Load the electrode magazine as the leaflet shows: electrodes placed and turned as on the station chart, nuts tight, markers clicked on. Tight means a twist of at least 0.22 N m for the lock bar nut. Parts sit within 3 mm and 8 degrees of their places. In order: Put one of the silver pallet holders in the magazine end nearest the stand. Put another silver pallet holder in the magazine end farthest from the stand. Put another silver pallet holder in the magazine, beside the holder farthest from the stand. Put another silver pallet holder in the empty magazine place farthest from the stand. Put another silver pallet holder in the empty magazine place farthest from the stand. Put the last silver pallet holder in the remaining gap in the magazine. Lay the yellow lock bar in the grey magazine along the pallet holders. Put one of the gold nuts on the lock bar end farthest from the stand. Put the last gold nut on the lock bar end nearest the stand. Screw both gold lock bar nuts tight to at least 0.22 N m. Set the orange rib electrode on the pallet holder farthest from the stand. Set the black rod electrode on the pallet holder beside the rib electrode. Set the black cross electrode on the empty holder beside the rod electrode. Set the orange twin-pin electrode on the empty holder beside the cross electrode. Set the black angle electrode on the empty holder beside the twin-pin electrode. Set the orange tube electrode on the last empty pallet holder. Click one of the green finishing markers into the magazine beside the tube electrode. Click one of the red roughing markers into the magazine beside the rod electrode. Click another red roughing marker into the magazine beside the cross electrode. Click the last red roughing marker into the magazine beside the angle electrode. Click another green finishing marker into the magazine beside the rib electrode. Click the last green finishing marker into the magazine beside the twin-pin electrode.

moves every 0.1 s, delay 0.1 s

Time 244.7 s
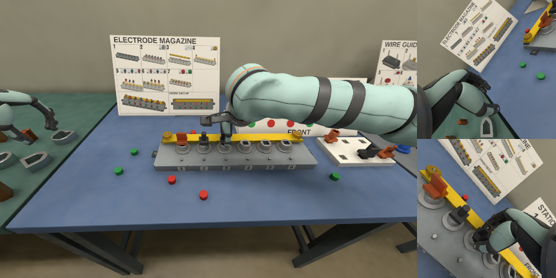C541 R516568331500600500494500600034t513515605i518563605m503562606e589527283 L412551312500600500484500401036t513485605i517437606m504437605e373524225 E497518

R539490497t500499500
R555493496500501500500
R563494496
R565495496
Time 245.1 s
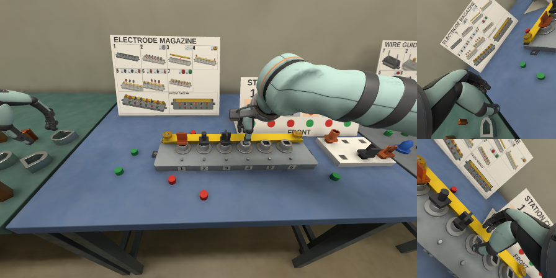C541 R534565330500600500494500600038t513513605i518565605m503564606e606527272 L412551312500600500484500401036t513485605i517437606m504437605e373524225 E497518

R565495497
R564495497
R564495496
R564495496500501500500
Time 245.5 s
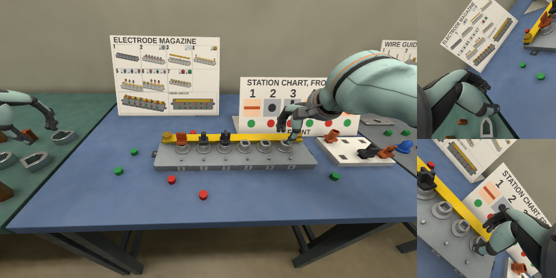C541 R562563329500600500494500600038t513513605i518565605m503564606e622528254 L412551312500600500484500401036t513485605i517437606m504437605e373524226 E497518

R564496496
R564496497
R564497497
R563497496500501499500
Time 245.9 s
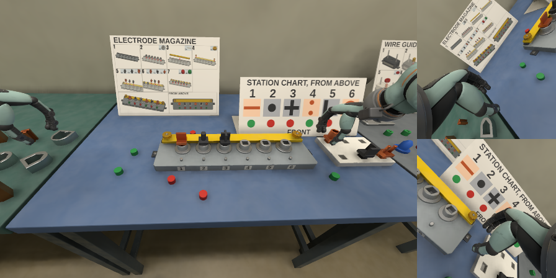C541 R591562328499600500495500600038t513513605i518565605m503564606e629527238 L411551313500600500484500401036t513485605i517437606m504437605e373524226 E497518

R563497496
R563499496
R560501496
R552503497500501499500
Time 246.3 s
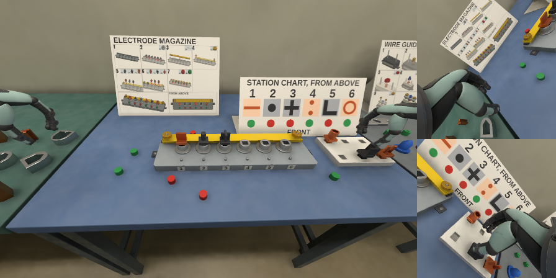C541 R615562327500600500496500600038t513513605i518565605m503564606e631526231 L411551313500600500484500401036t513485605i517437606m504437605e373524226 E497518

R538505497
R523505498
R510503499
R502500499
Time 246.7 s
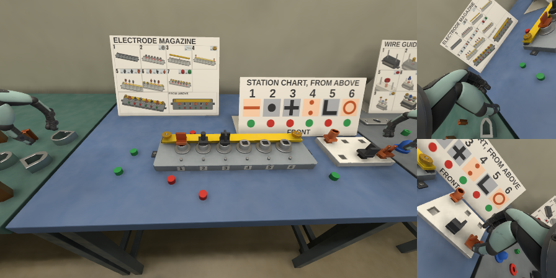C541 R633564326500600500496500600038t513513605i518565605m503564606e631526230 L411551313500600500484500401036t513485605i517437606m504437605e373524226 E497518

hold
hold
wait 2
R498498499
R497498499
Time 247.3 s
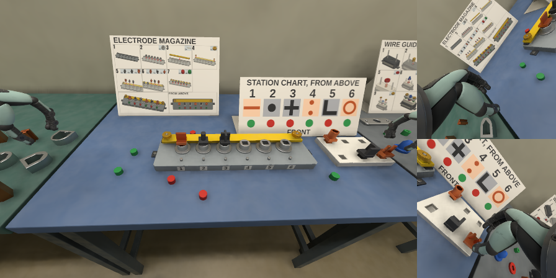C541 R634565326500600500496500600038t513513605i518565605m503564606e631526230 L411551313500600500484500401036t513485605i517437606m504437605e373524226 E497518

hold
hold
R500508499
R500517499
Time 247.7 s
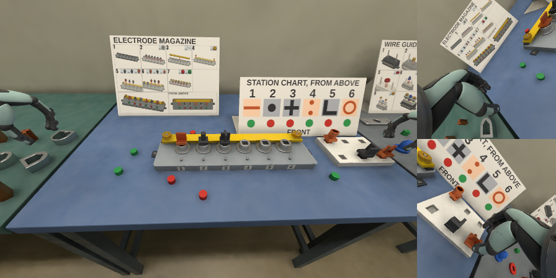C541 R633565326500600500496500600038t513513605i518565605m503564606e631526229 L411551313500600500484500401036t513485605i517437606m504437605e373524226 E497518

R500520499
R500518499t500505500i500497500m500496500
R499513499t500507500i500495500m500494500
R499507499i500495500m500494500
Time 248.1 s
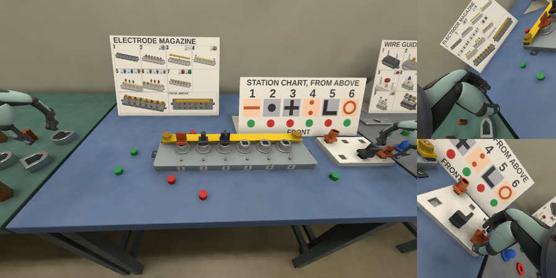C541 R633573326500600500496500600037t513514605i518564605m503563606e631527229 L411551313500600500484500401036t513485605i517437606m504437605e373524226 E497518

Rt499506499i500495500m500494499
Rt499506499i500495500m500499499
Rt500501500i500495500
Rt500504499i500497499m500497499
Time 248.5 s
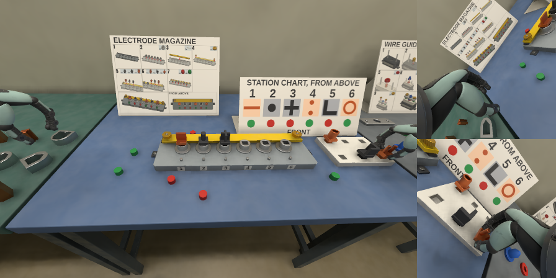C541 R633575326500600500496500600025t513520605i518558606m503559605e631527229 L411551313500600500484500401036t513485605i517437606m504437605e373524226 E497518

Rt501511497i500494498m501494499
Rt502518495i500490497m501493499
Rt502518494m500493498
Rt502518495i499489497
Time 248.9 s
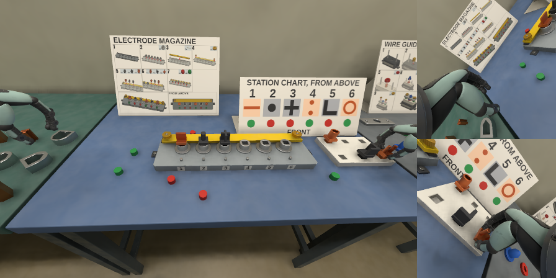C541 R633575326500600500496500600023t513521604i518557605m504557605e631527229 L411551313500600500484500401036t513485605i517437606m504437605e373524226 E497518

R499495499
R499492499
R500488499
R500485498
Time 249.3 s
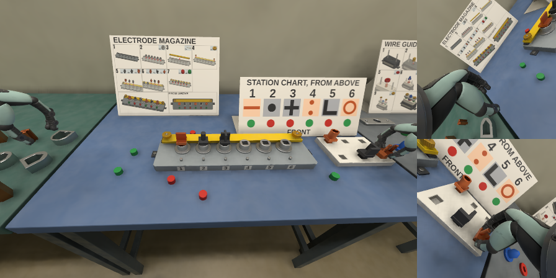C541 R633574326500600500496500600023t513522604i517557605m503557605e631527229 L411551313500600500484500401036t513485605i517437606m504437605e373524226 E497518

R499485498
R499487499
R500491499
hold
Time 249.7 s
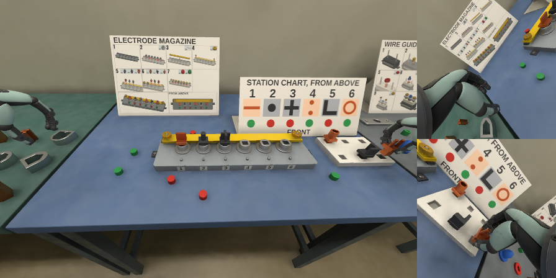C541 R633569326500600500496500600023t513522604i517557605m503557605e631526229 L411551313500600500484500401036t513485605i517437606m504437605e373524226 E497518

hold
R499498499
R498496499500499500500
R494485499500497500500
R487473500500494500500
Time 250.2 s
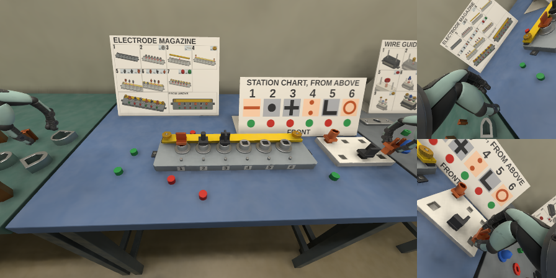C541 R632567326500600500495500600023t513522604i517557605m503557605e631526229 L411551313500600500484500401036t513485605i517437606m504437605e373524226 E497518

R469468500502487499500
R451471500503479498500t500517495
R441478501503474498500
R437485501503472499500
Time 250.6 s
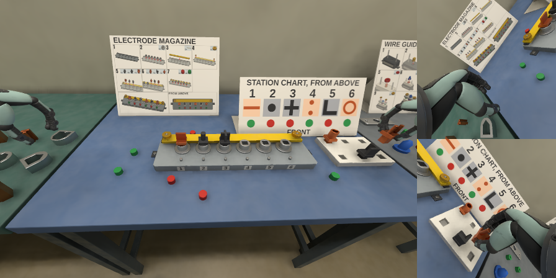C541 R620557327502600503477498597023t513522604i517557605m503557605e630526231 L411551313500600500484500401036t513485605i517437606m504437605e373524226 E497518

R436492501503472499500
R435496501503471500500
R435499501504471501500
R436501501504471501500e489508532
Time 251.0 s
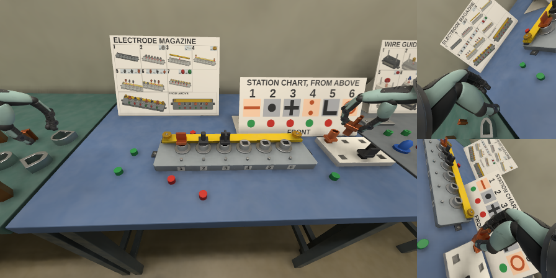C541 R592553328502600508438495579023t513522604i517557605m503557605e629528240 L411551313500600500484500401036t513485605i517437606m504437605e373524226 E497518

R435503501504471501500e486510536
R436505501504471501500e482512539
R436507501503471502500e478514541
R437508501503472503500
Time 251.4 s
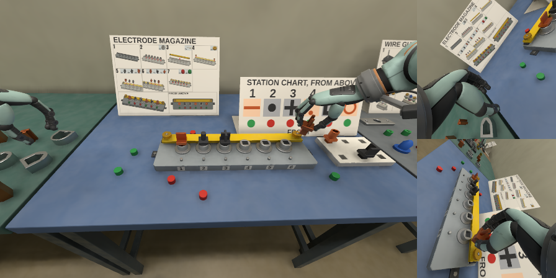C541 R561555329496599514409491539023t513522604i517557605m503557605e621533258 L411551313500600500484500401036t513485605i517437606m504437605e373524226 E497518

R440511501503474503500
R446512501503476502500
R459512500503481502500
R474510499502488502500
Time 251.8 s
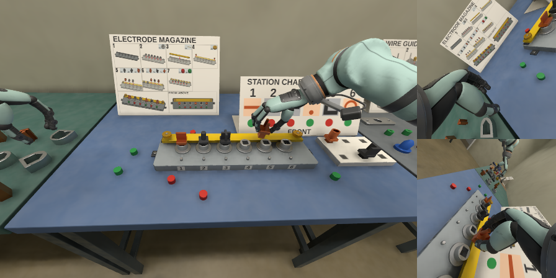C541 R536561330487598514401487502023t513522604i517557605m503557605e609540273 L412551312500600500484500401036t513485605i517437606m504437605e373524225 E497518

R488505499501494501500
hold
hold
hold
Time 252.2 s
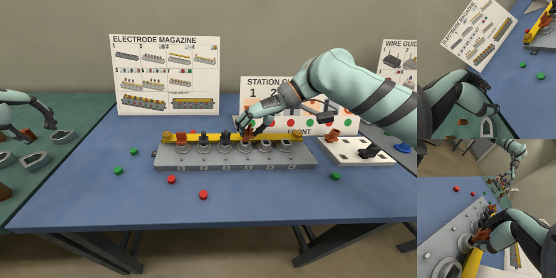C541 R531563330485598514401486494023t513522604i517557605m503557605e607541275 L412551312500600500484500401036t513485605i517437606m504437605e373524225 E497518

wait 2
R501499498
R502499498
R502498499
hold
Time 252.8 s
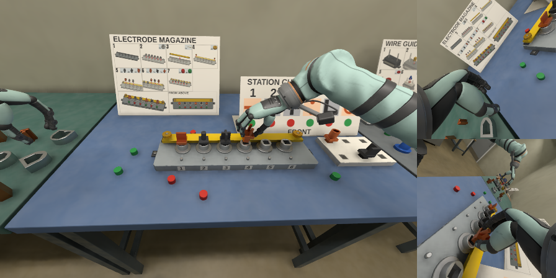C541 R531563330485598514401486494023t513522604i517557605m503557605e607542275 L412551312500600500484500401036t513485605i517437606m504437605e373524225 E497518

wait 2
R500500499
R500502499
R501502498
R502500497
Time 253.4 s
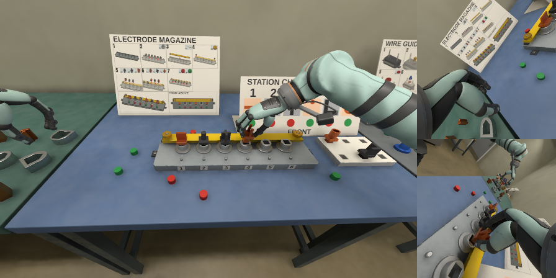C541 R531564330485598514401486494023t513522604i517557605m503557605e607542275 L412551312500600500484500401036t513485605i517437606m504437605e373524225 E497518

R502499497
R501499498498500498500
R500500500496500496500
R498501501495500494500
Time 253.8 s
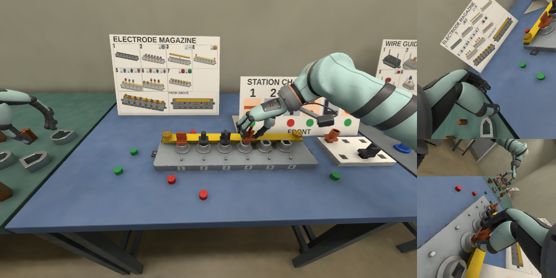C541 R531565330486598513401487494023t513522604i517557605m503557605e607542275 L412551312500600500484500401036t513485605i517437606m504437605e373524225 E497518

R497502502494500493500
R497501502494500493500
R498502501495500494500
R498503501496500496500
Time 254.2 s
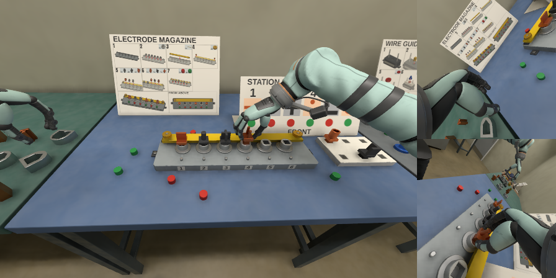C541 R530566330496600504400496494023t513522604i517557605m503557605e601540278 L412551312500600500484500401036t513485605i517437606m504437605e373524225 E497518

R499503500498500498500
R500504499
R500504499
hold
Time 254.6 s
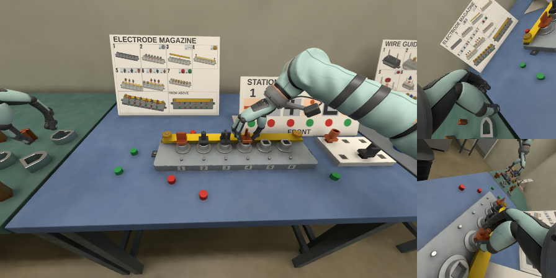C541 R530569331500600500400500495023t513522604i517557605m503557605e599540280 L412551312500600500484500401036t513485605i517437606m504437605e373524225 E497518

hold
R500498500t501515496i500491497
R500497500t500506499i500496499m500497499
Rt500499500i500501500m500501500
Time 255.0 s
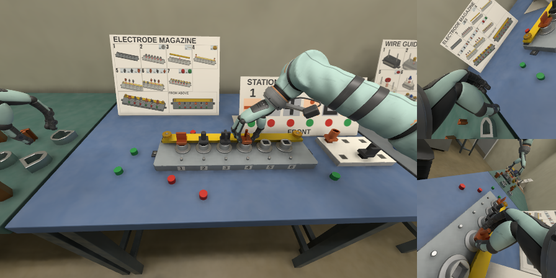C541 R530569331500600500400500495023t513522604i518557605m503557605e599540280 L412551312500600500484500401036t513485605i517437606m504437605e373524226 E497518

R500497499i500501500
Rt500499500i500502500m500502500
R501495499t500499500i500502500m500503500
R502485499500501500500t500496500i500505500m500505500
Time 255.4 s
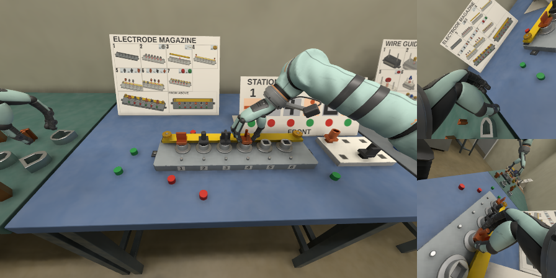C541 R530568331500600500400500495027t513519605i518559605m503559605e599540280 L412551312500600500484500401036t513485605i517437606m504437605e373524225 E497518

R505474498500503500500t500494500i500505500m500505500e498485499
R519467497500510500500t500496500
R536465496500518500500
R549473495500524500500
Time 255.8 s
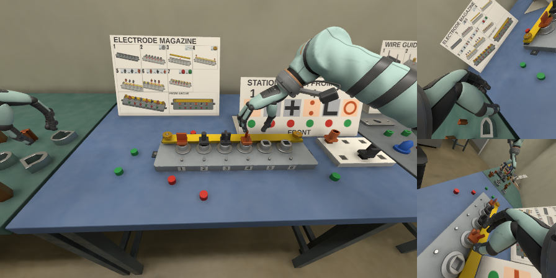C541 R536558331500600500400500506037t513514605i518564605m503564605e601534278 L412551312500600500484500401036t513485605i517437606m504437605e374524225 E497518

R556483496500528500500
R558491496499529500500m501500500
R559496495499530500500
R559500495500530500500
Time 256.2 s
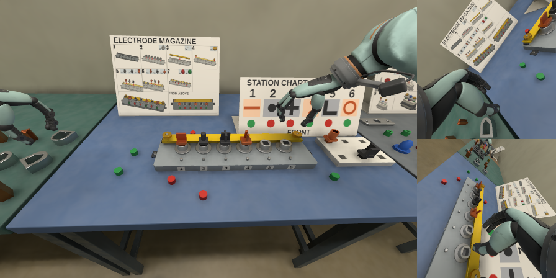C541 R563551329500600500415500552037t513514605i518564605m504565605e619529258 L411551313500600500484500401036t513485605i517437606m504437605e373524225 E497518

R559502495500530499500
R558505495500530499500
R558508496500530500500
R558510496500530500500
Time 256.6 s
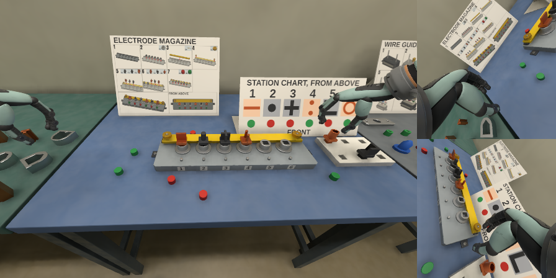C541 R589554328499600500447500585038t513514605i518564605m504565605e628527242 L411551313500600500484500401036t513485605i517437606m504437605e373524226 E497518

R556511495500529499500
R552513495500527499500
R547514496500524499500
R534514497500518499500
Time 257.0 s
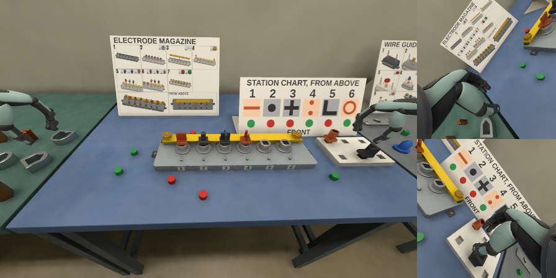C541 R612560326500600500486500599038t513514605i518564605m504565605e630526231 L411551313500600500484500401036t513485605i517437606m504437605e373524226 E497518

R521513498500511500500
R510507499500505500500
R502501499
hold
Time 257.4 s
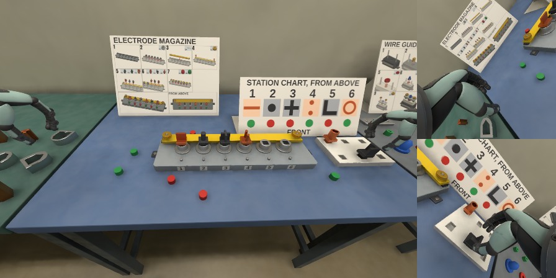C541 R618564326499600500496500600038t513514605i518564605m504565605e631526229 L411551313500600500484500401036t513485605i517437606m504437605e373524226 E497518

hold
hold
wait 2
R498498499
hold
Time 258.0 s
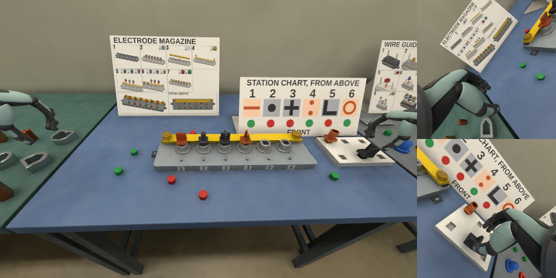C541 R618564326500600500496500600038t513514605i518564605m504565605e631526229 L411551313500600500484500401036t513485605i517437606m504437605e373524226 E497518

hold
hold
R500508499500501500500
R500518499
R500520500500501500500
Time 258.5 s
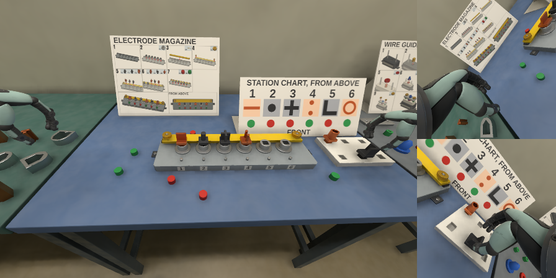C541 R618566326500600500497500600038t513514605i518564605m504565605e631526229 L411551313500600500484500401036t513485605i517437606m504437605e373524226 E497518

R500518499t500503500i500498500m500497500
R500513499t500505500i500495500m500495500
R500507499t500506500m500495500
Rt500505500i500496500m500494500
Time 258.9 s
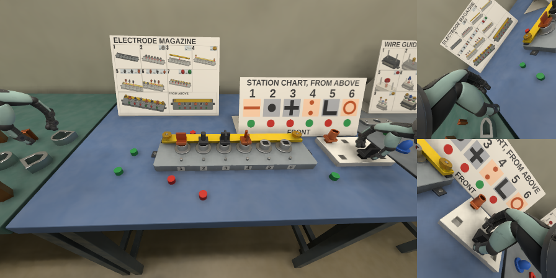C541 R618575326500600500497500600031t513517605i518561605m504561606e631526230 L411551313500600500484500401036t513485605i517437606m504437605e373524226 E497518

Rt499505500i500496500m500495500
R500499499t499502500i500496500
Rt500500499i500498500m500500499
Rt500508498i500497499m500497499
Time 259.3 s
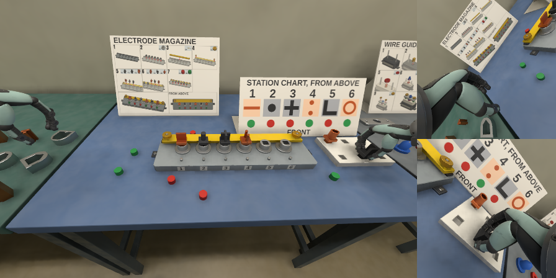C541 R618575326500600500497500600025t513520605i518558605m504558606e631527230 L411551313500600500484500401036t513485605i517437606m504437605e373524226 E497518

Rt501515496i500493498m500495498
Rt502520495i500490497m500493498
Rm500493498
R500495499t501517495i499490497
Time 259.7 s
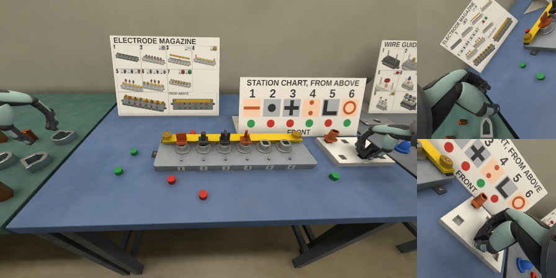C541 R618575326500600500497500600023t513522604i518557605m504557605e631527230 L411551313500600500484500401036t513485605i517437606m504437605e373524226 E497518

R500492499
R500488499m500492497
R499486499
R499485499
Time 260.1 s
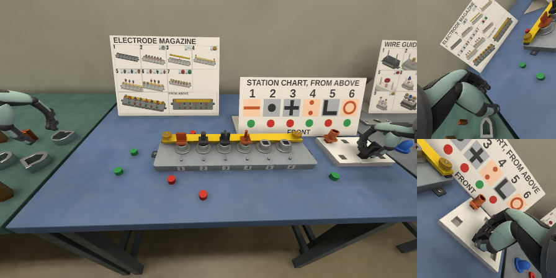C541 R618573326500600500497500600023t513522604i517557605m504557605e631526229 L411551313500600500484500401036t513485605i517437606m504437605e373524226 E497518

R500487499
R500492499
hold
hold
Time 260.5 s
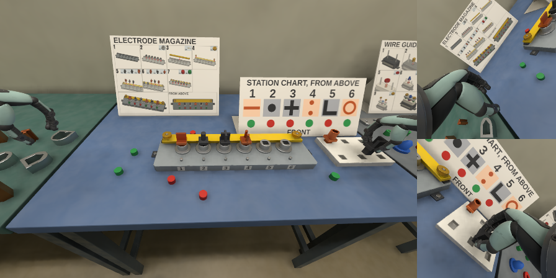C541 R618568326500600500497500600023t513522604i517557605m504557605e631526229 L411551313500600500484500401036t513485605i517437606m504437605e373524226 E497518

hold
R489492500500507500500
R476487501499515501500
R461486502498524503500
R449488503497531504500
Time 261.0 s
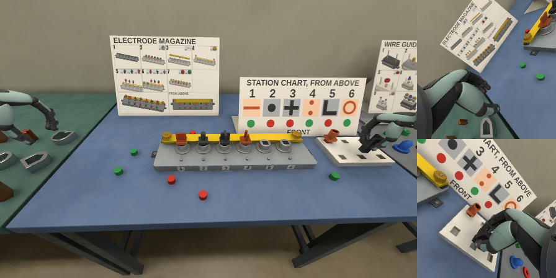C541 R611565326498600499513502599023t513522604i517557605m503557605e630527234 L411551313500600500484500401036t513485605i517437606m504437605e373524226 E497518

R444489504498534504500
R443491505499536504500
R442493504500536505500
R442494503500535505500e462490553 Le501500503
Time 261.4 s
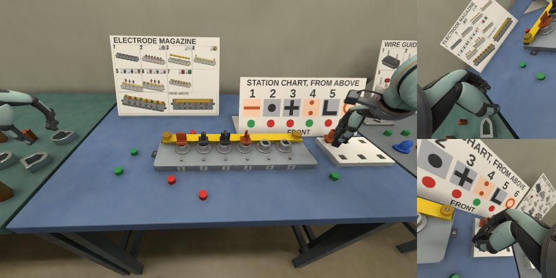C541 R586562328490600499561507579023t513522604i517557605m503557605e622529255 L411551313500600500484500401036t513485605i517437606m504437605e373524226 E497518

R442496503500535504500
R443497503501534504500e448471540
R451499502501529504500e446452523
R462500500501524503500e442438506
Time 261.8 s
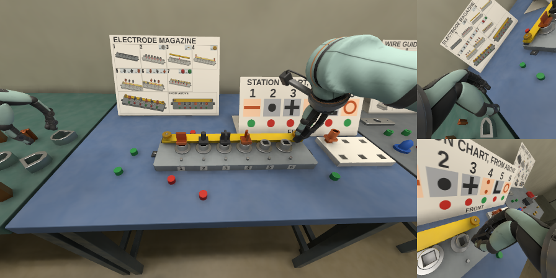C541 R561561330485599506591511539023t513522604i517557605m503557605e601514270 L412551312500600500484500401036t513485605i517437606m504437605e373524225 E497518

R469499500502521502500e438440497
R476501501502518502500e442457496
R482504501502514502500e452474498
R492503501501507501500e472489500
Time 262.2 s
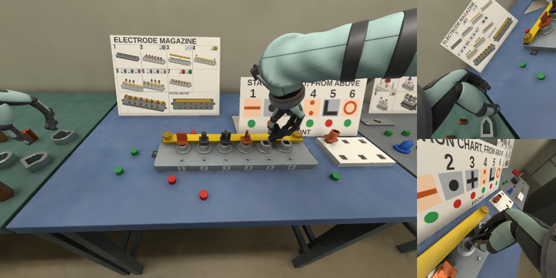C541 R549562331485598512598514513023t513522604i517557605m503557605e582497270 L412551312500600500484500401036t513485605i517437606m504437605e374524226 E497518

R499500500
R502499498500500500500
hold
R501499499
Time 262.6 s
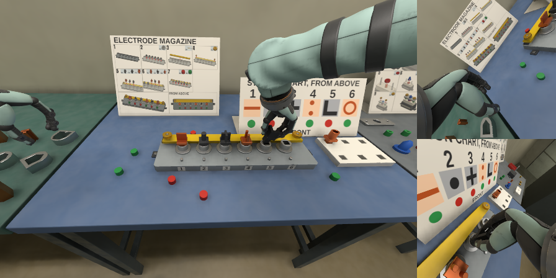C541 R546564332485598514599514507023t513522604i517557605m503557605e575493269 L412551313500600500484500401036t513485605i517437606m504437605e373524225 E497518

R500501500496501501500
R501502501493502503500
R502502500495502502500
R503501498e503507505
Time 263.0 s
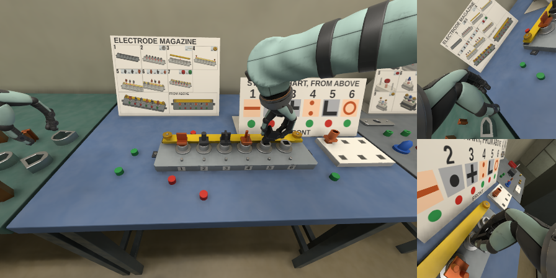C541 R546565332483598508598517504023t513522604i517557605m503557605e574495270 L412551313500600500484500401036t513485605i517437606m504437605e373524225 E497518

R503500497499500500500e504508506
R502500497498500498500e500507506
R500501500497500496500
R499502502495500494500
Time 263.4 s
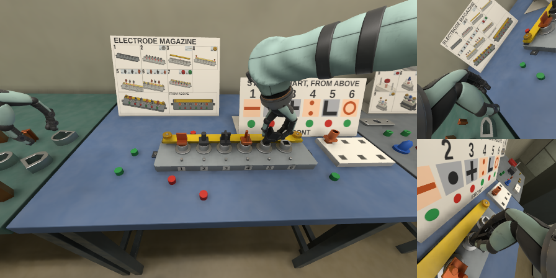C541 R547565332485599506599515503023t513522604i517557605m504557605e574497272 L412551313500600500484500401036t513485605i517437606m504437605e373524226 E497518

R497503502494500494500
R497505502494500494500
R498507501495499494500
R502498498502500503500
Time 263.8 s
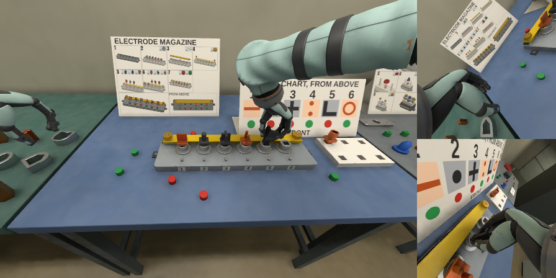C540 R546566333494600497600506502022t513522604i517558605m504557605e567499276 L412552313500600500484500401036t513485605i517437606m504437605e374524226 E497518

hold
hold
hold
hold
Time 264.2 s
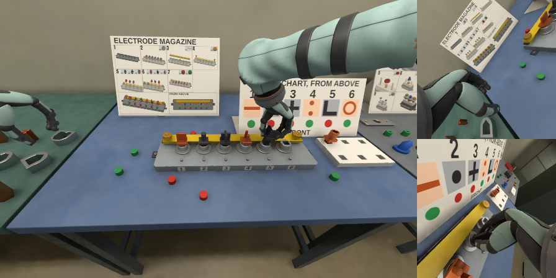C541 R546565333490600500599510502023t513522604i517558605m504557605e570498274 L412551313500600500484500401036t513485605i517437606m504437605e373524226 E497518

hold
R502496497505500504500t499516495i500489497m500493498
R502493496508500508500
R502494497506500506500
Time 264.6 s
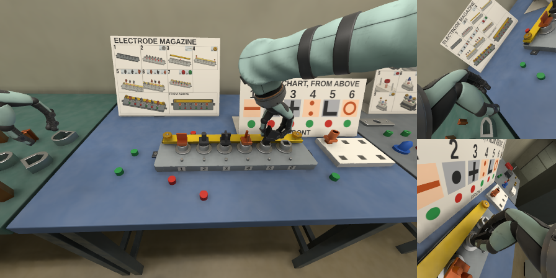C541 R546565332486599505599514503023t513522604i518558605m503558605e574496271 L412552313500600500484500401036t513485605i517437606m504437605e374524225 E497518

R501497498
hold
hold
hold
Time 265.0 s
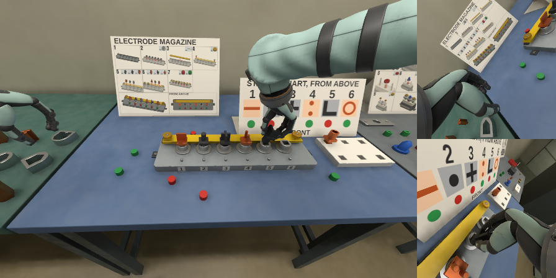C541 R546564332483598508599517504023t512522604i518557605m503558605e575496271 L412551313500600500484500401036t513485605i517437606m504437605e373524226 E497518

hold
R503498498t502516496
R504499498
R503499499
